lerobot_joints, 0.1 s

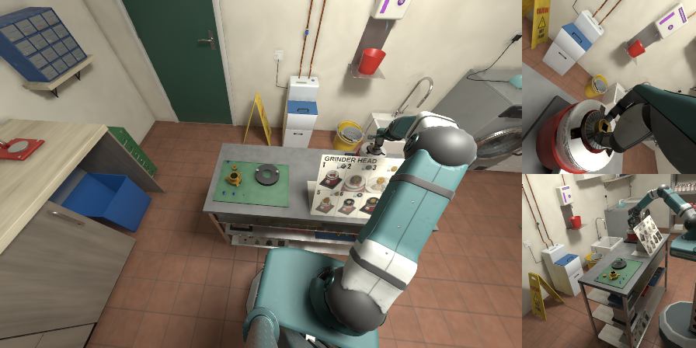R joints 16 47 77 18 -17, 738 -192 167, -1 -18 -98, 100 -5 0, 11, tips 16 28 124, 15 65 125, 6 45 62. Torso joints 705. Base. Camera 9 192 796, 55 15 -82, 27 -96 0
{"j1.pos": 16.2, "j2.pos": 47.2, "j3.pos": 76.7, "j4.pos": 17.9, "j5.pos": -16.5, "grip.pos": 12, "thumb_x.pos": 15.9, "thumb_y.pos": 28.4, "thumb_z.pos": 124.2, "index_x.pos": 15.0, "index_y.pos": 65.0, "index_z.pos": 125.3, "middle_x.pos": 6.5, "middle_y.pos": 44.7, "middle_z.pos": 62.3, "t1.pos": 705.1, "forward.pos": 0.0, "left.pos": 0.0, "turn_left.pos": 0.0}

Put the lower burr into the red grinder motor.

{"j1.pos": 16.2, "j2.pos": 47.6, "j3.pos": 76.8, "j4.pos": 17.3, "j5.pos": -16.5, "grip.pos": 0, "thumb_x.pos": 17.5, "thumb_y.pos": 46.3, "thumb_z.pos": 119.0, "index_x.pos": 17.5, "index_y.pos": 47.6, "index_z.pos": 120.2, "middle_x.pos": 6.5, "middle_y.pos": 44.7, "middle_z.pos": 62.2, "t1.pos": 705.2, "forward.pos": 0.0, "left.pos": 0.0, "turn_left.pos": 0.0}
